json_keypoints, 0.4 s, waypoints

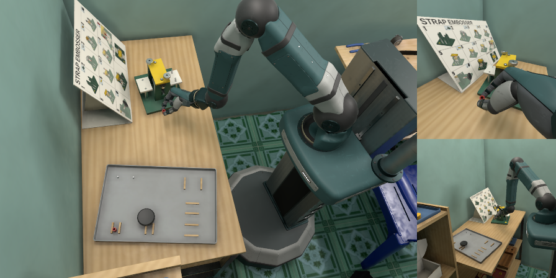R 442 -354 100, 64 3 -76, 4 -100 -1, 1, tips 15 34 124, 16 56 125, 7 45 64. Base. Camera 614 303 1083, -25 -43 -87, -93 37 8
{"arm": {"points": [364.5, -357.8, 192.2, 441.3, -343.2, 100.5, 442.2, -364.4, 100.4], "thumb": [15.3, 34.4, 124.1], "index": [16.0, 56.4, 125.4], "middle": [6.8, 44.8, 64.5]}, "base": [0.0, 0.0, 0.000]}

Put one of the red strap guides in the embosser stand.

{"arm": {"points": [290.5, -403.9, 209.9, 368.4, -404.6, 118.1, 365.6, -424.4, 118.0], "thumb": [15.2, 39.9, 122.4], "index": [16.9, 50.5, 123.6], "middle": [6.8, 44.7, 64.3]}, "base": [0.0, 0.0, -0.001]}
